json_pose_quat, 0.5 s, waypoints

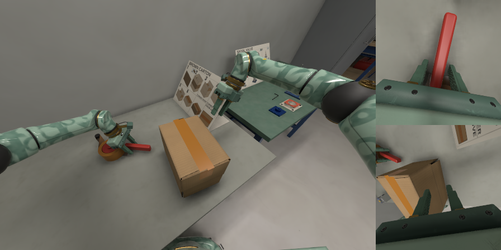R 572 -158 213, -20 38 -90, 32 -85 -43, 36. L 540 264 20, -5 -34 -94, -99 16 0, 46. Base. Head -3 46. Camera 156 -4 570, 69 -4 -72, -5 -100 0
{"right": {"position": [0.572, -0.158, 0.213], "rotation": [0.211, -0.959, -0.180, 0.066], "gripper": 0.036}, "left": {"position": [0.540, 0.264, 0.020], "rotation": [0.133, 0.640, -0.749, 0.114], "gripper": 0.046}, "base": [0.000, 0.000, 0.000], "head": [-0.054, 0.800]}

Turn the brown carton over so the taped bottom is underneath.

{"left": {"position": [0.540, 0.269, 0.033], "rotation": [0.134, 0.639, -0.749, 0.115], "gripper": 0.055}}
